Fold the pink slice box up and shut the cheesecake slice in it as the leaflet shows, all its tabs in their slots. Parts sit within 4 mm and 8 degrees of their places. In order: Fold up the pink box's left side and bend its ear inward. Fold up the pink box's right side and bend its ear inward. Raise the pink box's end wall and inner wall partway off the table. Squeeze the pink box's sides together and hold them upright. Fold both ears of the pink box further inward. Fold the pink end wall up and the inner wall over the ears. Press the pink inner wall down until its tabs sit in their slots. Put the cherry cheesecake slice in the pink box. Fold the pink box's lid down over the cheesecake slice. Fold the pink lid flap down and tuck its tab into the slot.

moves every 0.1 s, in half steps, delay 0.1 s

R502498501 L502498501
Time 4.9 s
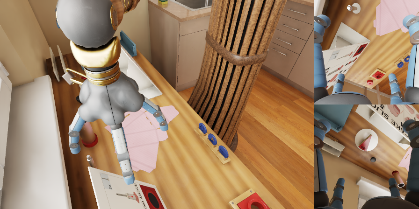C544 R413582478500600500528500404195t500390679i609500679m500609679r391500679e452518576 L476596321500600500472500596195t500610679i610500679m500390679r390500679e489531425

Lt500491504i495500502m500505502r505500502
Lt500455512i483498507m500517507r517499507
Lt500418508i445496512m499555512r555498512
Lt500394487i434496509m499566509r566497509
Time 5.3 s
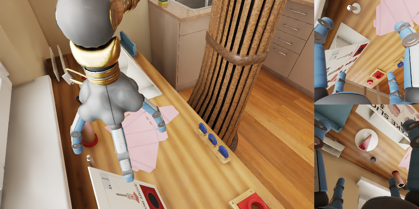C544 R413582478500600500528500404195t500390679i609500679m500609679r391500679e452518575 L476596321500600500472500596132t500563691i589498687m500411687r411499687e489531425

Lt500412472i440497502m499560502r560497502
Lt500451476i468498498m500532498r532498498
Li492499499m500508499r508499499
Lt500495496i500500499m500500499r500500499
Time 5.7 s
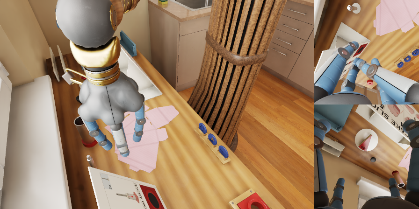C544 R413582478500600500528500404195t500390679i609500679m500609679r391500679e452518575 L476596321500600500472500596000t500477665i534495690m499466690r466496690e489531425

Lt500505503i496502490m500504490r504502490
Lt500512508i493504470m501507470r507503470
Lt500516511i500504451m501499450r499503450
Lt500520512i507503459m501499457r492502457
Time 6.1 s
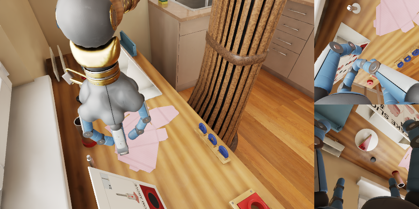C544 R413582478500600500528500404195t500390679i609500679m500609679r391500679e452518575 L476596321500600500472500596000t500482668i524499658m499466665r476499658e489531425

Li510501475m501500468
Li506501494m500496490
Li503500496m500496496r498500497
Lr499500498
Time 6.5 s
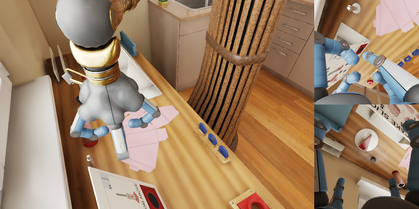C544 R413582478500600500528500404195t500390679i609500679m500609679r391500679e452518575 L476596321500600500472500596013t500500678i534500634m500467633r467500633e489531425

Rt500509504i495500502m500495502r505500502
Rt500544512i477502509m500477509r523501509
Rt500582508i450504512m499450512r550502512
Rt500606487i441504509m499441509r559503509
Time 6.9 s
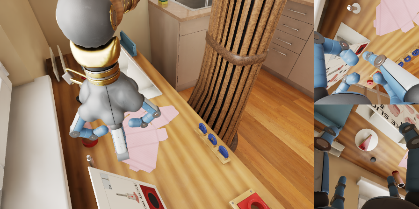C544 R413582478500600500528500404130t500437691i587502688m500587688r413501688e452518575 L476596321500600500472500596014t500500678i534500632m500466632r466500632e489531425

Rt500589471i447503502m499446502r554503502
Rt500549476i469502499m500469499r531502499
hold
Rt500510492i492500499m500493499r507500499
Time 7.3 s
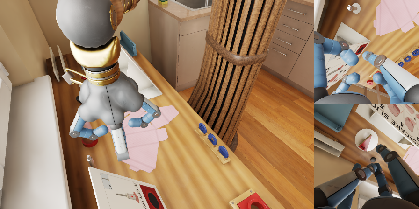C544 R413582478500600500528500404000t500523665i537505690m499536690r464504690e452518575 L476596321500600500472500596014t500500678i534500632m500466632r466500632e489531425

Ri495500499
Rt500503497 B500500503
Rt500502498 B498500511
Rt500504497 B497499522
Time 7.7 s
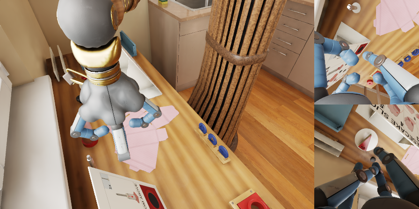C544 R413582476500600500529500404000t500526662i532505689m499535690r467504690e451518574 L478596320500600500471500596014t500500678i534500632m500466632r466500632e491531424

Rt500503497 B495499533
Rt500504497 B494499543
Rt500502498 B492499552
Rt500502499 B492498559
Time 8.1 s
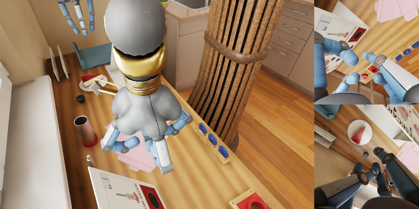C544 R419582458500600500541500409000t500527661i532505689m499536690r468504690e444518559 L503596311500600500459500591014t500500678i534500632m500466632r466500632e502531415

R504498500 B491498566
Rt500503497 B490498572
B489498576
B489498578
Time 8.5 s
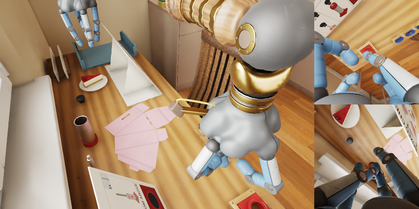C544 R434582427500600500559500420000t500527662i532505689m499536690r468504690e436518531 L547596301500600500441500581014t500500678i534500632m500466632r466500632e524531403

Rm500497499 B489498579
Rt500502498 B489498578
B489498575
Rm500498500 B490498571
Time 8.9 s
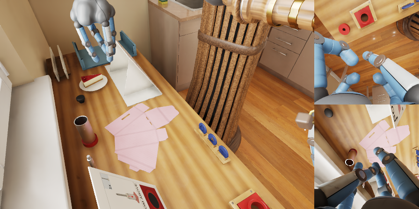C544 R457582398500600500577500436000t500527661i532505689m499535690r468504690e435518500 L597597302500600500424500564014t500500678i534500632m500466632r466500632e550531395

Rt500501499 B491498565
B492498558
Rt500501499m500497499 B493499550
Rt500501499 B494499541
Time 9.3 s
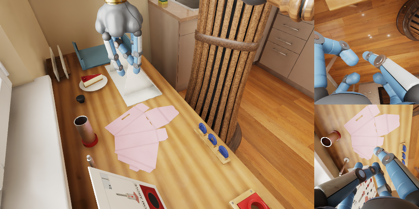C544 R479582380500600500587500450000t500526662i532505689m499535690r468504690e439518476 L634596311500600500413500550015t500500678i534500632m500466632r466500632e571531394

B495499531
Rm500497500 B497499521
Rm500498500 B499500510
hold
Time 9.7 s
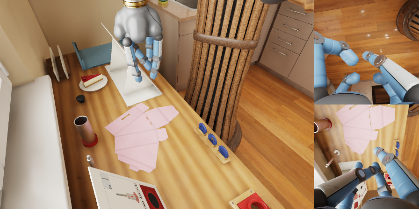C544 R488582374500600500590500457000t500525662i532505689m499535690r468504690e442518467 L647596316500600500410500544015t500500678i534500632m500466632r466500632e579531394

Rm500497499
hold
hold
hold
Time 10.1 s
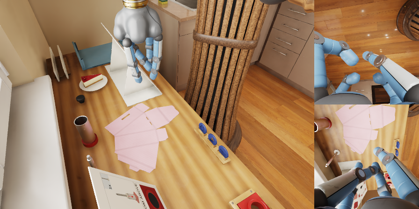C544 R488582374500600500590500456000t500526662i532505689m499534690r468504690e442518467 L647596315500600500410500544015t500500678i534500632m500466632r466500632e579531394

R502500504 L502500504
R501508502e502508495 L501508502e503508496
R501520502e501520493 L501520502e502520495
R501532502e501534493 L501534502e500532496
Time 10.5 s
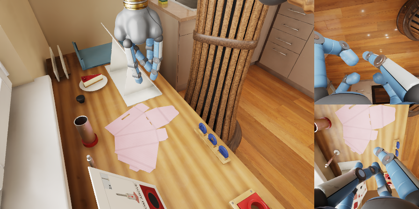C544 R488584374500600500590500456000t500526662i532505689m499534690r468504690e442520467 L647599316500600500410500544015t500500678i534500632m500466632r466500632e579533394

R501542502e504542494 L500542500e501540497
R501552502e505546497 L501552502e504546500
R501550502e504544496 L502550504e504544500
R502542504e503542496 L502542504e501540497
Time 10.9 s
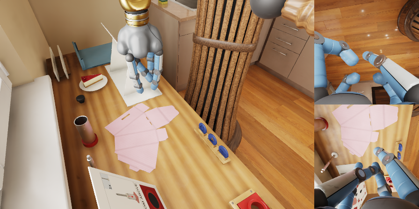C544 R488595374500600500590500456000t500526662i532505689m499534690r468504690e442530468 L647610315500600500410500544015t500500678i534500632m500466632r466500632e579543395

R502538504e502540495 L501538502e500538496
R501540502e502540495 L501538502e501540497
R501540502e502540495 L501540502e501540497
R501540502e502540495 L501540502e501540497
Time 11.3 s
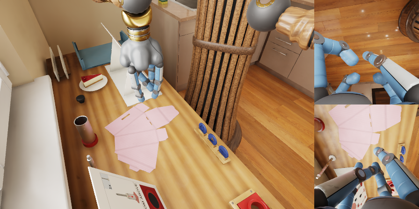C544 R488604374500600500590500456000t500526662i532505689m499534690r468504690e442539468 L647619315500600500410500544015t500500678i534500632m500466632r466500632e579552395

R501538502e502540495 L501538502e501540497
R501540502e502540495 L502540504e501540497
R502540504e502540495 L502540504e501540497
R500538504e502540495 L501538502e501538497
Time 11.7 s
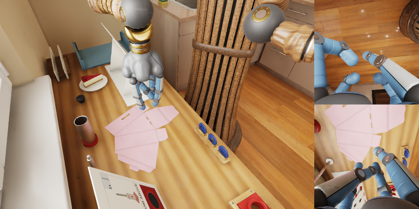C544 R488613374500600500590500456000t500526662i532505689m499534690r468504690e442548468 L647628316500600500410500544015t500500678i534500632m500466632r466500632e579561395

R499536503e502540495 L501536502e501538497
R501534502e502538495 L501536502e500538496
R501528502e501536493 L501528502e499536494
R501516502e499524494 L501516502e499524494
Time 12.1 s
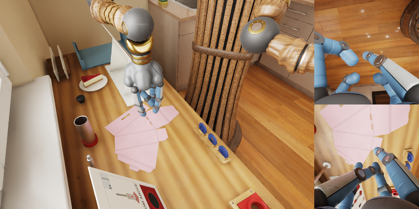C544 R488621374500600500590500456000t500526662i532505689m499534690r468504690e442557468 L647636315500600500410500544015t500500678i534500632m500466632r466500632e579570394

hold
hold
hold
hold
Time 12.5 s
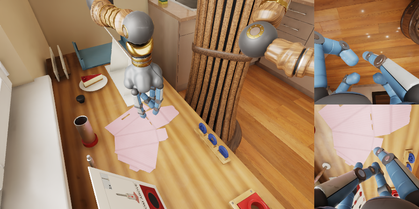C544 R488621374500600500590500456000t500526662i532505689m499534690r468504690e441558467 L647636315500600500410500544015t500500678i534500632m500466632r466500632e579571394

hold
R502502504500504500500 L487496505501508502500
R504504507498508501500 L471492510501518502500
R504506512498512501500 L459490516502526504500
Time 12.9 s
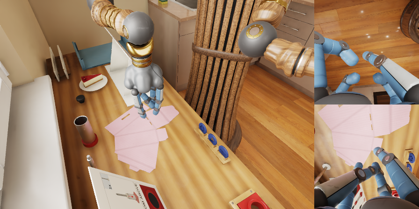C544 R488622374500600500589500454000t500526662i532505689m499534690r468504690e442559468 L644636316499600501413499550015t500500678i534500632m500466632r466500632e578572396

R504508516496516502500 L451488518503532505500
R505510518496518502500 L446488518501536506500
R505510515498518501500 L445490519501536506500
R505510513498518501500 L445492519502536508500
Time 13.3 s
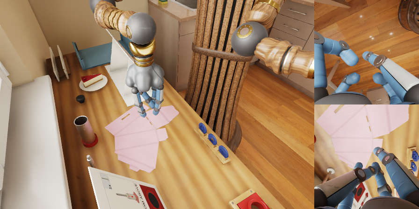C544 R489624377499600498582500443000t500526662i532505689m499534690r468504690e443563472 L632633320496600502429496570015t500500678i534500632m500466632r466500632e574574403

R505510515496518502500 L445492519502536508500e474490515
R505510515496518502500 L445494519502536508500e454468507
R505510515497516499500 L442494518501536506500e450458503
R505510515497516499500 L443494520501536506500e457466508
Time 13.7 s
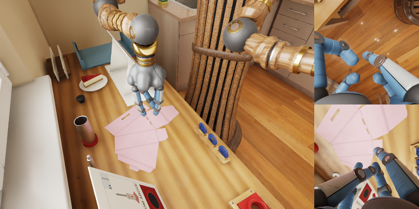C544 R490627380498600496574498432000t500526662i532505689m499534690r468504690e445567476 L619632324492600504451492587015t500500678i534500632m500466632r466500632e566570406

R505508515496518502500 L445494519501536506500e461470511
R505508515496518502500 L446496518499536507500e465472511
R505510515498518501500 L446498518500536509500e464468509
R505510515498518501500 L445498519500536509500e471478514
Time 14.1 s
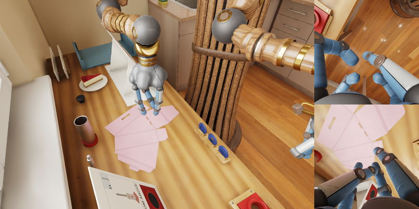C544 R490629383497600494564497423000t500526662i532505689m499534690r468504690e446571480 L607631328488599506478491597015t500500678i534500632m500466632r466500632e558564410

R507510514497516499500 L444500517499536507500e479492522
R507508514496516500500 L446500518497536508500e475482517
R507508514496518500500 L445500519498536510500e474478515
R507510514497518499500 L445500519497536508500e481490521
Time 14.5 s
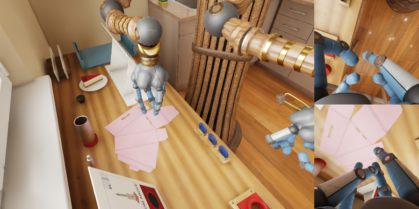C544 R491631386496600492553495415000t500526662i532505689m499534690r468504690e449575485 L594631332484598509506492600015t500500678i534500632m500466632r466500632e552560415

R505510515498516501500 L446504518497534508500
R505510515496516502500 L446504518498534510500e488500521
R506508513496518500500 L446504518496536511500e478480513
R506508513497518499500 L445504519496536509500e477480516
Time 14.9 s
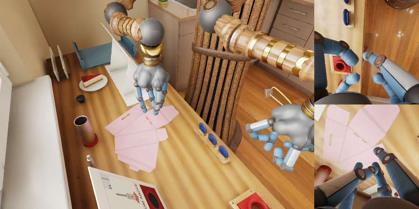C544 R492633389495599490541492409000t500526662i532505689m499534690r468504690e452580489 L581632335480597511533496594015t500500678i534500632m500466632r466500632e548559421

R507510514497516499500 L445504519496534509500e488496522
R505510515497516499500 L445506519495534512500e496506522
R505508515496518500500 L446506518495536512500e496508524
R507508514496518502500 L446506518494536510500
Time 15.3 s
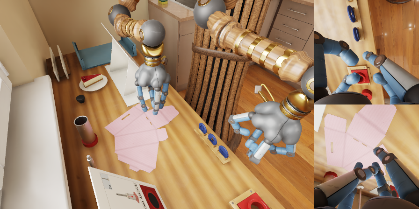C544 R493636391495599488529490405000t500526662i532505689m499534690r468504690e455583494 L568634339476596513557503582015t500500678i534500632m500466632r466500632e546560427

R507510514498516501500 L446508518494534510500
R507510514497516499500 L446510518495534512500
R505508513496518500500 L446510518493534513500
R506508513496518500500 L446508518493534513500e498506519
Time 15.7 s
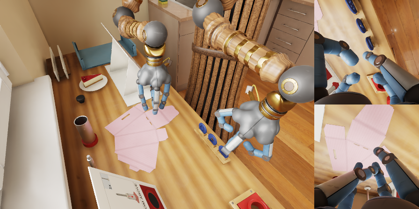C544 R493638395493599486515487402000t500526662i532505689m499534690r468504690e459587499 L554636344472595515578513562015t500500678i534500632m500466632r466500632e546563433

R507510514497516499500 L446510518492534511500e499504516
R505510515497516499500 L446512518492534511500e502508517
R507508514496516497500 L446512518493534513500e504512516
R506508513495518498500 L445512519491534513500e505512513
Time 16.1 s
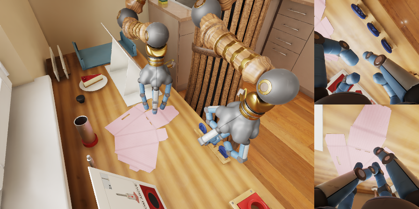C544 R494640397493598484504485401000t500526662i532505689m499534690r468504690e463591504 L543638347470594517589521541015t500500678i534500632m500466632r466500632e546565437

R507510514496518500500 L446512518491534513500e505510513
R507508514497516499500 L446514518491534513500e506510513
R505508515497516499500 L446516518490532512500e506510513
R505508513497518499500 L446518518488532513500e507510510
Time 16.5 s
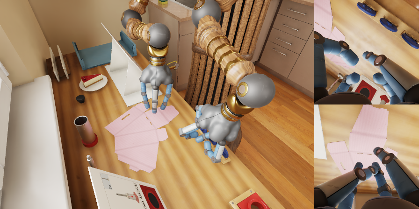C544 R495643400491598482491482402000t500526662i532505689m499534690r468504690e467593509 L530642351466592519594531516015t500500678i534500632m500466632r466500632e547567441

R507510514496516497500 L446518518489532514500e508512507
R507510514495516498500 L446518518489532514500e507512505
R507508514495518498500 L446518518489532514500e509512504
R506508513496516497500 L446520518488532515500e508510503
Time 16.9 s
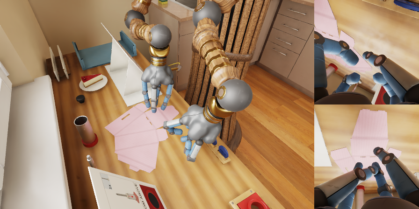C544 R496645403491598480478478405000t500526662i532505689m499534690r468504690e470595514 L518646355462590521591540489015t500500678i534500632m500466632r466500632e549570443

R506508513497516499500 L446520518487532513500
R506508513497516499500 L450520516488530513500
R506506513496514497500 L456520515490526512500
R505506511497510499500 L466516513492520511500
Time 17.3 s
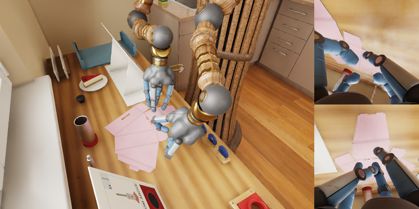C544 R497647405490597479466477409000t500526662i532505689m499534690r468504690e473596518 L506651358460589523582546465015t500500678i534500632m500466632r466500632e551572444

R504504507497508499500 L474510511493516508500
R503502505 L487506506496508504500
L496502502499502503500
hold
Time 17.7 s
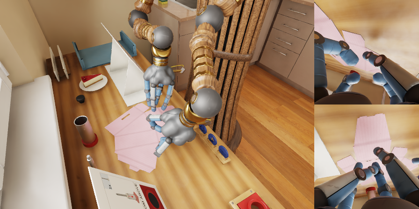C544 R497648406490597478463476410000t500526662i532505689m499534690r468504690e473597519 L502653360458588523577548458015t500500678i534500632m500466632r466500632e552573444

hold
hold
R503498501
L505496502
R505496502
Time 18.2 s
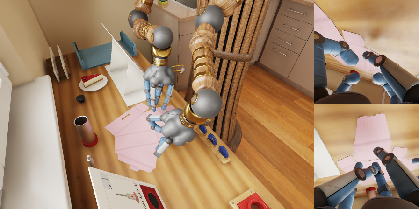C544 R497648406490597478463476410000t500526662i532505689m499534690r468504690e473597519 L502653359458588523577548458015t500500678i534500632m500466632r466500632e552573444

L505498502
hold
hold
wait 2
Le520520495
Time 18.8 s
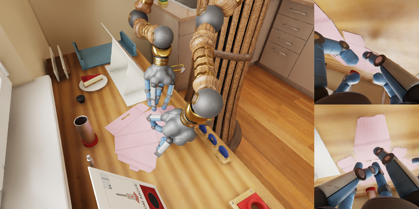C544 R497647406490597478463476410000t500526662i532505689m499534690r468504690e473597519 L503653360458588524577548458015t500500678i534500632m500466632r466500632e552573444

Le539538494
Le545540491
Le544536489
L503498501e543534487
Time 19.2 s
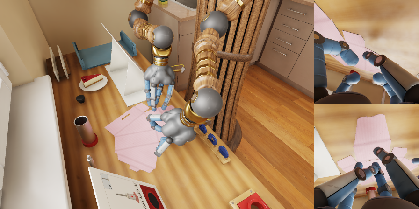C544 R497647406490597478463476410000t500526662i532505689m499534690r468504690e473597519 L502652360458588523577548458015t500500678i534500632m500466632r466500632e561582443

Le542530486
Le541528484
Le540526482
Le539522480
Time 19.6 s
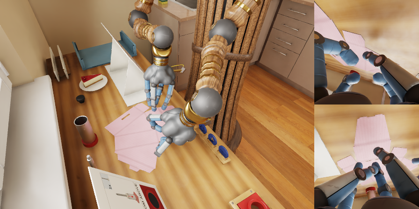C544 R497647406490597478463476410000t500526662i532505689m499534690r468504690e473597519 L503652360459588523577548458015t500500678i534500632m500466632r466500632e570588441

Le539520480
Le537518479
Le535516480
Le534514478
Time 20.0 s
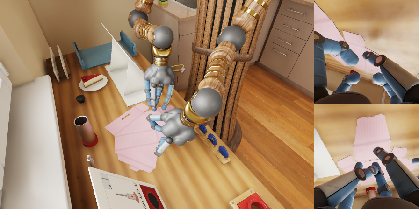C544 R497647406490597478463476410000t500526662i532505689m499534690r468504690e473597519 L503652360458588523577548458015t500500678i534500632m500466632r466500632e578593437

Le532512479
Le530510480
Le529508478
Le528508479
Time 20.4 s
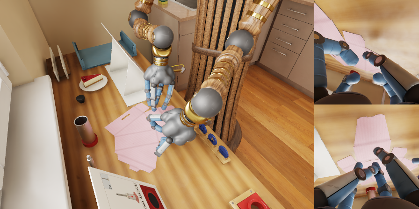C544 R497647406490597478463476410000t500526662i532505689m499534690r468504690e473597519 L502652360458588523577548458015t500500678i534500632m500466632r466500632e586595433

Le526506480
Le521504483
hold
hold
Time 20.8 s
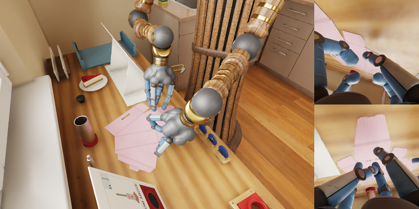C544 R497647406490597478463476410000t500526662i532505689m499534690r468504690e473597519 L503653359458588523577548458015t500500678i534500632m500466632r466500632e590597430

hold
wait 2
L499496498498500501500
L498492496e504498489
L497488495498500501500e507498483
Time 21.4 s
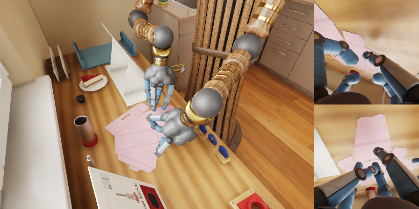C544 R497647406490597478463476410000t500526662i532505689m499534690r468504690e473597519 L502652359458588523577548458015t500500678i534500632m500466632r466500632e591597429

L497488490499500503500e507496483
L496488491497500504500e506496481
L496488491e510496479
L496488491e511496477
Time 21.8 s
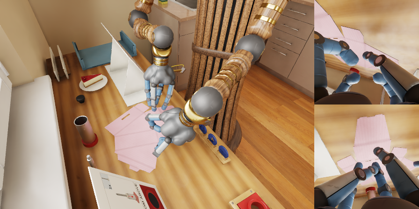C544 R497647406490597478463476410000t500526662i532505689m499534690r468504690e473597519 L501650357457587522576548457015t500500678i534500632m500466632r466500632e593596426

L496486491499500503500e512498476
L497488495497500504500e516498478
L500492496e518498478
L501494497e519498475
